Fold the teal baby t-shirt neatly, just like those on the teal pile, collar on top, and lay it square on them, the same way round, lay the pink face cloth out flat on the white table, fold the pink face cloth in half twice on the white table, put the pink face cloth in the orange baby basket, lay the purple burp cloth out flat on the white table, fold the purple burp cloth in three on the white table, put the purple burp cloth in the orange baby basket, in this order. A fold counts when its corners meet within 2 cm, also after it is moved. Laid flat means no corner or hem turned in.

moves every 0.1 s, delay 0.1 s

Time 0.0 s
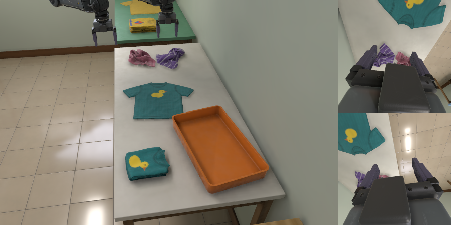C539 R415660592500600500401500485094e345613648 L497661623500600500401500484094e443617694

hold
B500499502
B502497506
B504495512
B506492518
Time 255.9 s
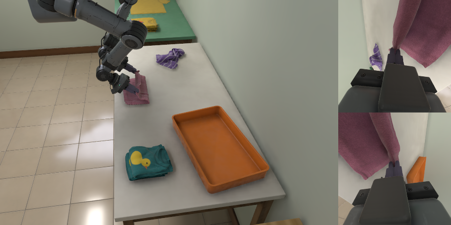C539 R456717560578562512561421510004e463618523 L447717617578561512440579490003e440620663

R487512498501500493500e481525504 L488511499501500493500
R490510498501500495500e485519503 L491510498501500495500
R493508499501500496500 L493509498501500496500
R496507499500500497500 L495506499500500497500
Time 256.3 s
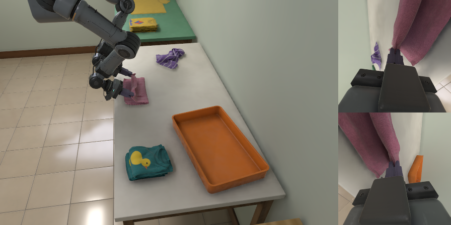C539 R450722560584552514552415508004e455630525 L441722616584552513448585492003e435629655

R497505499500500498500 L496505499500500498500
R497504500500500498500 L497505500501500498500
R498504500500500498500 L498504500501500498500
R498504499500500498500 L498503500500500498500
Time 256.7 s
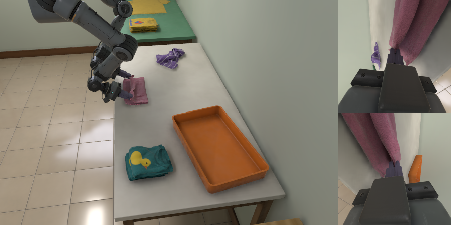C539 R448725559586549514548413508004e452633526 L440725616586549513452587492003e432633653

R499503499 L499502500
R500502500500500499500 L500502500500500499500
hold
hold
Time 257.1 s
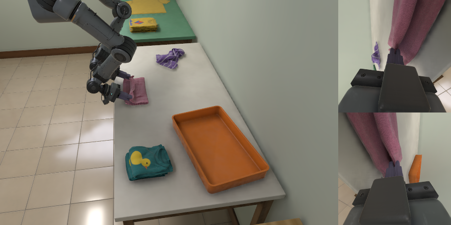C539 R448726559587547514547412508004e450635527 L439726616587547514454588493003e431635652

R499501500 L499501500
R499502499 L499502500
R498504499 L498504499
R498504500 L497504499
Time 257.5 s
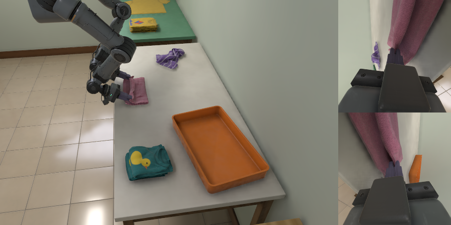C539 R447727559587547514547412508004e450636527 L439727616587547514454588492003e430635651

R498504500 L498504500
R498503500 L499503500
hold
hold
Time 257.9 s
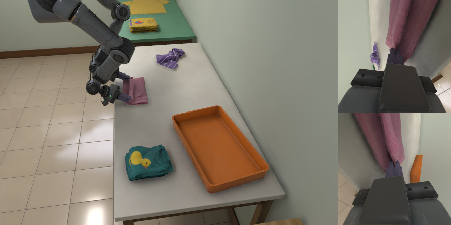C539 R447728559587547514547412508004e448637528 L438728615587547513454588493003e429637650

hold
R500500500500500500514 L500500501500500500515
hold
hold
hold
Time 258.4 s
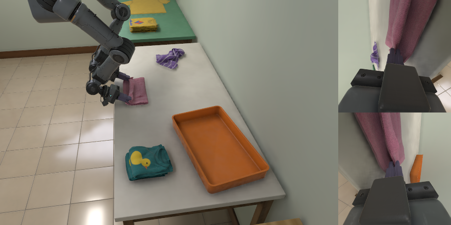C539 R446728559587547514547412508006e448637528 L438728616587547513454588492007e429637650

hold
R500500500
hold
hold
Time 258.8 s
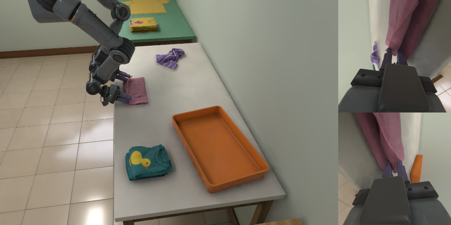C539 R447728559587547514547412508018e448637528 L438728616587547513454588492018e429637650

hold
R500499500 L500499500
hold
R500499500 L500499500
R499498500 L499498500
R498497500 L498497499
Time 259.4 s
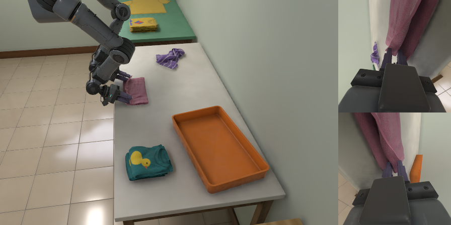C539 R447728559587547514547412508018e448637527 L438728616587547513454588492018e429637651

R497497500 L497497499500500501500
R493497499500500501500e497503492 L493497499
R489495498500500502500 L489495498500500502500
R487494497500500503500 L487494498499500503500
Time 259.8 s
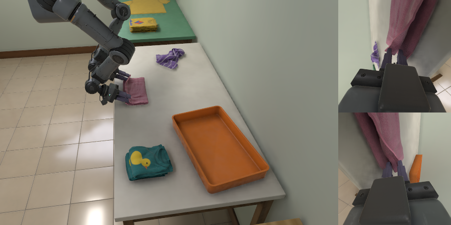C539 R445726559587548514547412508018e448638525 L436726615587547514453588493018e429637652

R489493498499500504500 L489493499499500504500
R492492499499500508500 L492492499499500508500e499497515
R494491500499500510500 L494491499499500511500e501494520
R496490499498500510500 L495491499498500510500
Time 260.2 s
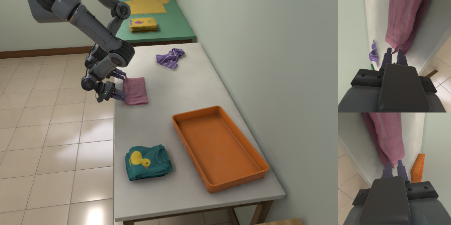C539 R440723558583555513554416509018e449636521 L431723615583555513446584491018e428636657

R496490499498500509500 L496490499498500509500
R496491499499500508500 L497490499499500507500
R497492500499500506500 L497491500499500506500
R498492500499500505500 L498493500499500505500
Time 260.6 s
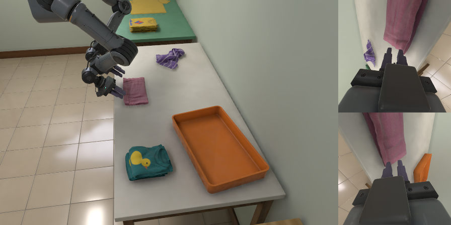C539 R438719558574566512565425511018e453632515 L429719614574566512435575490018e429633665

R498493500500500504500 L499494499499500504500
R500496500500500502500 L500496499
hold
hold
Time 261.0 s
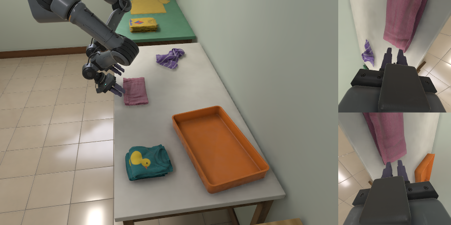C539 R437716558570571511570429511018e454630511 L429716614570570511431571489018e428632670

hold
R500500502501502501530 L502499502500500501519
R500499504502503502500 L504498504500500503500
R500498505502504503500 L505498505499500503500
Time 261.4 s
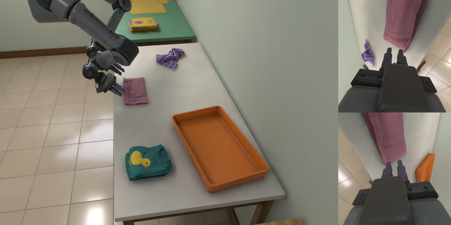C539 R437716558569571511571430510018e454630511 L429716614569571511430570489018e429631670

R501498505502504503500 L505498504498501503500
R501498504502504503500 L506497504499501503500
R501498505502504503500 L507497505499500504500
R500498506503505503500 L506497505498500504500
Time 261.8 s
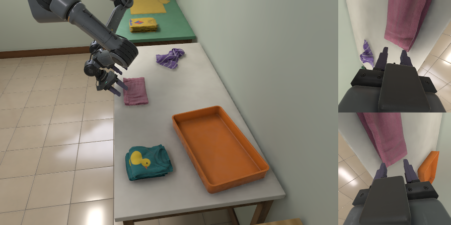C539 R438715560567574509574433503048e453630508 L432715617566575509426566488037e431627673

R500498506503505503500 L507497505498501504500
R500498507503506504500 L508497506498501504500
R501497508503506504500 L508496507499500505500
R501497509504507504500 L508496508499500506500
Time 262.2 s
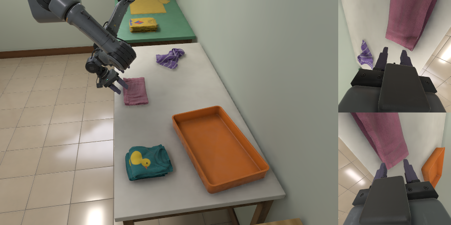C539 R438714563563577506578437493048e451631504 L435714619561579506422561487037e436619674

R501498510504507505500 L508496508498501506500
R501498510504508506500 L511495508497501506500
R501498511505508506500 L511495510497500506500e517462497
R500498512506509506500 L509495511497501507500e509465506
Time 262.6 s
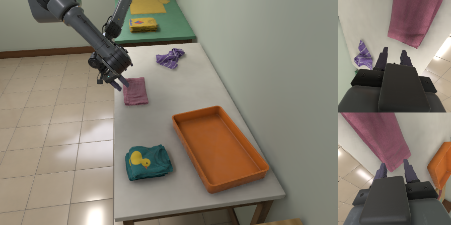C539 R438713568557582504581444480048e447634499 L439711623554584503417554486037e443607674

R501498514506510506500 L509496512498501508500e504470514
R501499514505510507500 L510495512497501509500e496474522
R501499514506511507500 L509495511496501509500e492477528
R500499516507512507500 L508496512496501509500e488483529
